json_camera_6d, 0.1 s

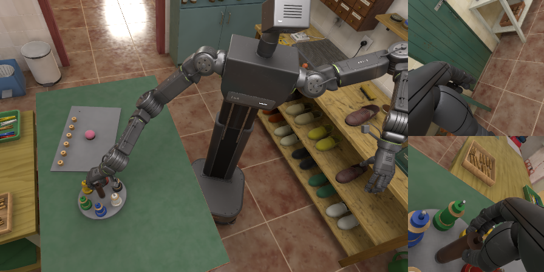R -439 208 1082, -12 60 79, -99 2 -16, 19, tips 11 24 104, 21 55 105, 6 56 105, -8 36 47, -18 36 43. L 546 137 881, -12 59 79, 18 -78 61, 81, tips 13 10 103, 18 -89 104, 3 -90 105, -11 -90 102, -24 -88 86. Base. Camera 1156, 12 -60 -79
{"right": {"position": [-0.439, 0.208, 1.082], "rotation": [0.110, 0.802, -0.587, -0.986, 0.015, -0.164], "gripper": 0.019, "thumb": [0.011, 0.024, 0.104], "index": [0.021, 0.055, 0.105], "middle": [0.006, 0.056, 0.105], "ring": [-0.008, 0.036, 0.047], "little": [-0.018, 0.036, 0.043]}, "left": {"position": [0.546, 0.137, 0.881], "rotation": [-0.977, -0.215, 0.009, 0.176, -0.775, 0.607], "gripper": 0.081, "thumb": [0.013, 0.010, 0.103], "index": [0.018, -0.089, 0.104], "middle": [0.003, -0.090, 0.105], "ring": [-0.011, -0.090, 0.102], "little": [-0.024, -0.088, 0.086]}, "base": [0.000, 0.000, 0.000]}

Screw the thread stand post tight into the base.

{"right": {"position": [-0.439, 0.206, 1.082], "rotation": [0.041, 0.802, -0.596, -0.992, -0.040, -0.122], "gripper": 0.004, "thumb": [0.017, 0.054, 0.091], "index": [0.018, 0.036, 0.099], "middle": [0.005, 0.040, 0.098], "ring": [-0.009, 0.036, 0.047], "little": [-0.018, 0.036, 0.043]}, "left": {"position": [0.546, 0.137, 0.881], "rotation": [-0.976, -0.216, 0.008, 0.176, -0.775, 0.607], "gripper": 0.081, "thumb": [0.013, 0.010, 0.103], "index": [0.018, -0.089, 0.104], "middle": [0.003, -0.090, 0.105], "ring": [-0.011, -0.090, 0.102], "little": [-0.024, -0.088, 0.086]}, "base": [0.000, 0.000, 0.000]}
